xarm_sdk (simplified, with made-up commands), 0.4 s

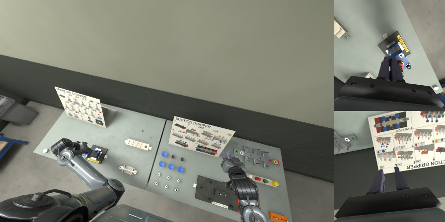R 363 -300 314, 71 0 -71, 0 100 -1, 30. L 164 570 171, 1 0 -100, -70 72 -1, 9. Base. Head 15 64. Camera 220 16 992, 42 11 -90, 26 -97 0
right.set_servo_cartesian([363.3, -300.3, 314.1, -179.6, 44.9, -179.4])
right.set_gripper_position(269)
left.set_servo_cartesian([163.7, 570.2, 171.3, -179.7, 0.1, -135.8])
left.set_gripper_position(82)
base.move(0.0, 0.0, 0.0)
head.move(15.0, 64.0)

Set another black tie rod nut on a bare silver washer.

right.set_servo_cartesian([363.2, -300.1, 314.1, -179.6, 44.9, -179.5])
left.set_servo_cartesian([163.7, 570.0, 171.2, -179.7, 0.1, -134.7])
left.set_gripper_position(217)
base.move(-0.2, 0.2, 0.0)
head.move(15.1, 64.0)
